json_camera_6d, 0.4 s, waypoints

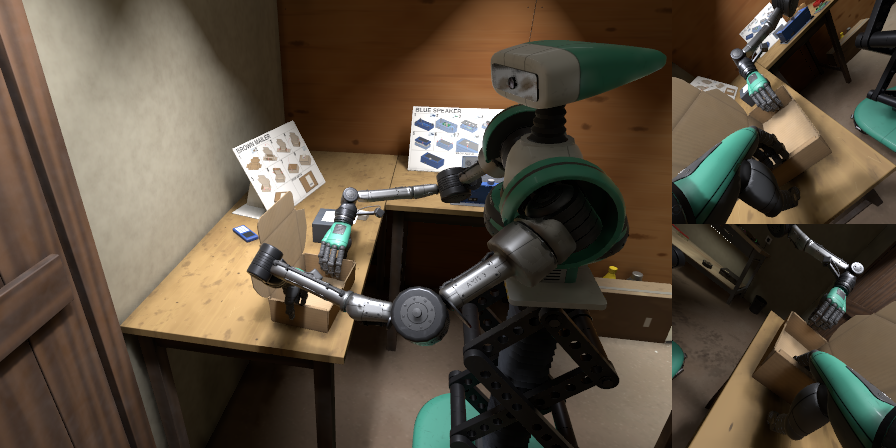R 10 135 1354, -7 96 27, -30 24 -93, 47, tips 15 18 125, 22 80 126, 4 79 125, -13 79 122, -28 80 109. L -95 200 1100, 1 87 50, -32 48 -82, 42, tips 15 -18 124, 21 -75 126, 4 -75 126, -13 -76 122, -27 -78 109. Base. Camera 1572, -1 -89 -46
{"right": {"position": [0.010, 0.135, 1.354], "rotation": [0.952, 0.149, -0.268, -0.297, 0.236, -0.925], "gripper": 0.047, "thumb": [0.015, 0.018, 0.125], "index": [0.022, 0.080, 0.126], "middle": [0.004, 0.079, 0.125], "ring": [-0.013, 0.079, 0.122], "little": [-0.028, 0.080, 0.109]}, "left": {"position": [-0.095, 0.200, 1.100], "rotation": [0.949, 0.152, -0.277, -0.316, 0.475, -0.821], "gripper": 0.042, "thumb": [0.015, -0.018, 0.124], "index": [0.021, -0.075, 0.126], "middle": [0.004, -0.075, 0.126], "ring": [-0.013, -0.076, 0.122], "little": [-0.027, -0.078, 0.109]}, "base": [0.000, 0.000, 0.000]}

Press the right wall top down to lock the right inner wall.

{"right": {"position": [0.011, 0.143, 1.366], "rotation": [0.947, 0.128, -0.294, -0.317, 0.241, -0.917], "gripper": 0.045, "thumb": [0.015, 0.018, 0.125], "index": [0.021, 0.079, 0.126], "middle": [0.004, 0.077, 0.125], "ring": [-0.013, 0.075, 0.122], "little": [-0.028, 0.070, 0.110]}, "left": {"position": [-0.095, 0.219, 1.109], "rotation": [0.950, 0.138, -0.281, -0.313, 0.439, -0.842], "gripper": 0.046, "thumb": [0.015, -0.019, 0.125], "index": [0.021, -0.086, 0.126], "middle": [0.004, -0.074, 0.125], "ring": [-0.013, -0.076, 0.122], "little": [-0.027, -0.078, 0.109]}, "base": [0.000, 0.000, 0.000]}
